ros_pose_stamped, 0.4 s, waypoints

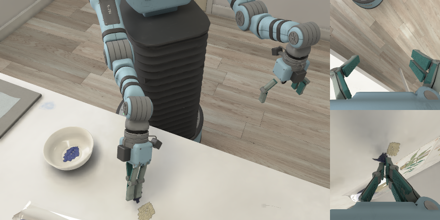R 670 -320 802, 53 -30 -79, 82 40 40, 3. L 552 212 860, 0 0 -100, 0 100 0, 120. Camera 1046 -372 1571, -61 24 -76, 36 93 0
right_pose: {position: {x: 0.6696, y: -0.3203, z: 0.8024}, orientation: {x: 0.547, y: 0.772, z: 0.032, w: 0.322}}
right_gripper: {position: 0.0029}
left_pose: {position: {x: 0.5522, y: 0.2120, z: 0.8605}, orientation: {x: 0.000, y: -1.000, z: 0.000, w: 0.001}}
left_gripper: {position: 0.1200}

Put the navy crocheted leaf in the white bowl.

right_pose: {position: {x: 0.6700, y: -0.3210, z: 0.8248}, orientation: {x: 0.547, y: 0.772, z: 0.031, w: 0.322}}
right_gripper: {position: 0.0054}
left_pose: {position: {x: 0.5520, y: 0.2121, z: 0.8606}, orientation: {x: 0.000, y: -1.000, z: 0.000, w: 0.000}}
